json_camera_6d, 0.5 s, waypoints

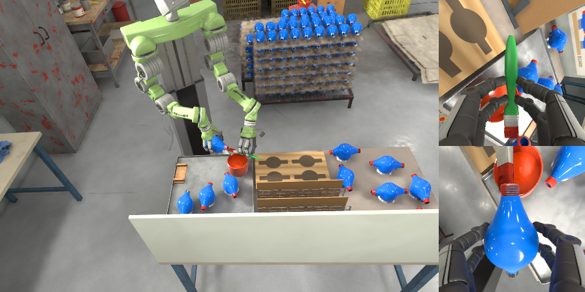R -21 -9 1712, 33 59 74, -49 78 -40, 69, tips 19 -43 146, 18 42 146, -18 42 146, -18 -43 146. L 146 42 1630, -9 97 23, -61 13 -78, 12, tips 19 12 146, 18 -16 146, -18 -11 145, -18 10 145. Base. Camera 1396, -12 -68 -73
{"right": {"position": [-0.021, -0.009, 1.712], "rotation": [0.807, 0.232, -0.543, -0.490, 0.777, -0.396], "gripper": 0.069, "thumb": [0.019, -0.043, 0.146], "index": [0.018, 0.042, 0.146], "middle": [-0.018, 0.042, 0.146], "ring": [-0.018, -0.043, 0.146]}, "left": {"position": [0.146, 0.042, 1.630], "rotation": [0.789, 0.213, -0.576, -0.607, 0.125, -0.785], "gripper": 0.012, "thumb": [0.019, 0.012, 0.146], "index": [0.018, -0.016, 0.146], "middle": [-0.018, -0.011, 0.145], "ring": [-0.018, 0.010, 0.145]}, "base": [0.000, 0.000, 0.000]}

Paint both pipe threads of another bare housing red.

{"right": {"position": [-0.021, -0.010, 1.711], "rotation": [0.809, 0.231, -0.541, -0.487, 0.777, -0.398], "gripper": 0.054, "thumb": [0.018, -0.009, 0.138], "index": [0.021, -0.012, 0.125], "middle": [-0.015, -0.011, 0.125], "ring": [-0.015, 0.011, 0.125]}, "left": {"position": [0.131, 0.050, 1.607], "rotation": [0.792, 0.210, -0.573, -0.603, 0.126, -0.788], "gripper": 0.000, "thumb": [0.019, -0.019, 0.127], "index": [0.017, 0.030, 0.114], "middle": [-0.019, 0.033, 0.111], "ring": [-0.019, -0.032, 0.114]}, "base": [0.000, 0.000, 0.000]}
